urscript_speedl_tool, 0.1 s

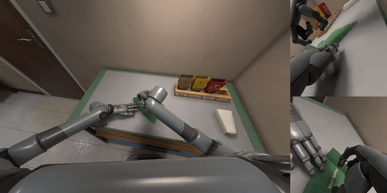R -5 567 359, 1 100 -1, -53 1 85, 28, tips 17 16 108, 27 77 110, 6 44 75, -13 40 66. L -135 653 308, 17 98 9, -90 20 -38, 28, tips 58 -103 74, 33 -143 96, 6 -153 101, -22 -144 98. Base. Camera 631, 0 81 59, 100 0 0

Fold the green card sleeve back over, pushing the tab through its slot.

speedl(in_tool([-0.062, -0.237, 0.028, -0.11, 0.01, -0.94]), a=5) # right
rq_move(180) # right
set_thumb([0.000, 0.000, 0.000]) # right
set_index([0.000, 0.000, 0.000]) # right
set_middle([0.000, 0.000, 0.000]) # right
set_ring([0.000, 0.000, 0.000]) # right
speedl(in_tool([0.000, 0.000, 0.000, 0.00, 0.00, 0.00]), a=5) # left
rq_move(219) # left
set_thumb([0.000, 0.000, 0.000]) # left
set_index([0.000, 0.000, 0.000]) # left
set_middle([0.000, 0.000, 0.000]) # left
set_ring([0.000, 0.000, 0.000]) # left
set_base([0.000, 0.000, 0.00])
